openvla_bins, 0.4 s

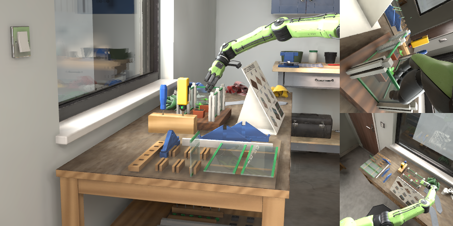R 187 -118 2251, -49 84 24, -20 16 -97, 15, tips 15 32 124, 24 62 125, 7 62 125, -10 40 66. Base. Camera 451, 0 -98 -19

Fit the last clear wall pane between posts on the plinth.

128 111 125 128 128 128 42 128 128 128 128 128 128 128 128 128 128 128 128 128 128 128
